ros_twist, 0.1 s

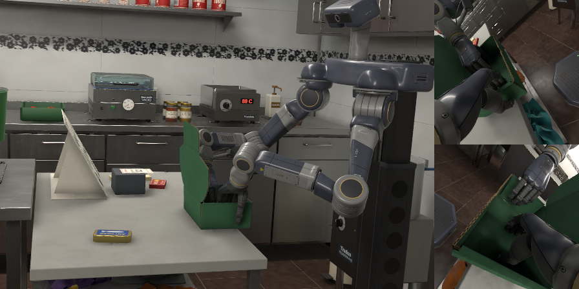R 475 -84 17, 0 0 -100, 0 100 0, 57, tips 15 12 125, 21 84 125, 4 83 125, -13 84 122, -27 86 109. L 437 81 33, 0 0 -100, 0 100 0, 31, tips 15 -32 125, 21 -77 126, 4 -78 125, -13 -75 122, -27 -69 109. Base. Camera 1003 1803 544, -27 -95 -16, -96 27 5

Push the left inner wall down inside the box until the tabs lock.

right_twist: {linear: {x: 0.000, y: 0.000, z: 0.000}, angular: {x: 0.00, y: 0.00, z: 0.00}}
right_gripper: {position: 0.056}
right_thumb: {thumb_x: 0.000, thumb_y: 0.000, thumb_z: 0.000}
right_index: {index_x: 0.000, index_y: 0.000, index_z: 0.000}
right_middle: {middle_x: 0.000, middle_y: 0.000, middle_z: 0.000}
right_ring: {ring_x: 0.000, ring_y: 0.000, ring_z: 0.000}
right_little: {little_x: 0.000, little_y: 0.000, little_z: 0.000}
left_twist: {linear: {x: 0.000, y: 0.005, z: 0.014}, angular: {x: -0.17, y: 0.01, z: 0.01}}
left_gripper: {position: 0.028}
left_thumb: {thumb_x: 0.000, thumb_y: 0.032, thumb_z: -0.009}
left_index: {index_x: 0.000, index_y: 0.009, index_z: 0.002}
left_middle: {middle_x: 0.000, middle_y: 0.011, middle_z: 0.000}
left_ring: {ring_x: 0.000, ring_y: 0.000, ring_z: 0.000}
left_little: {little_x: -0.003, little_y: -0.069, little_z: 0.003}
cmd_vel: {linear: {x: 0.000, y: 0.000}, angular: {z: 0.00}}
